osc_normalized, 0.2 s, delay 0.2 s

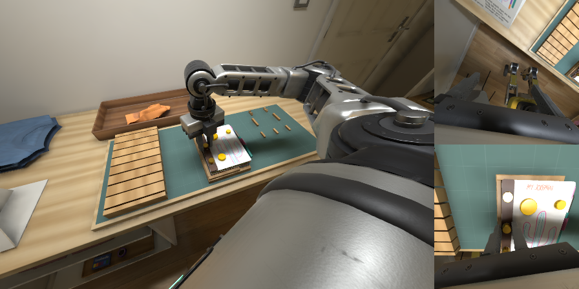R 359 -231 80, 0 0 -100, -12 -99 0, 23. L 298 248 364, 0 0 -100, 0 -100 0, 110. Base. Head -41 48. Camera 99 -52 422, 51 -45 -74, -66 -75 0

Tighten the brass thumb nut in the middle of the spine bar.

[0.002, -0.001, 0.000, -0.002, 0.000, 0.709, 0.59, 0.000, 0.000, 0.000, 0.000, 0.000, 0.000, -1.00, 0.000, 0.000, 0.000, 0.000, 0.000]
